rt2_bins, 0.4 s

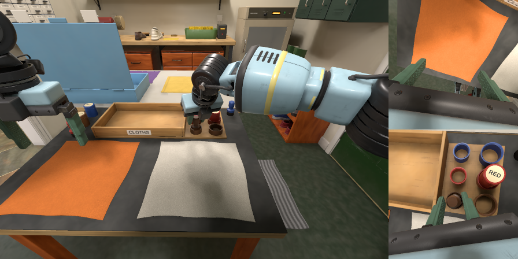R 714 -54 879, 48 11 -87, 24 -97 0, 35. L 541 272 952, 0 0 -100, 0 -100 0, 110. Base. Camera 244 -8 1178, 81 -7 -59, -9 -100 0

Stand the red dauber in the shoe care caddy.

0 127 129 152 128 128 128 175 128 128 128 128 128 128 0 128 128 128
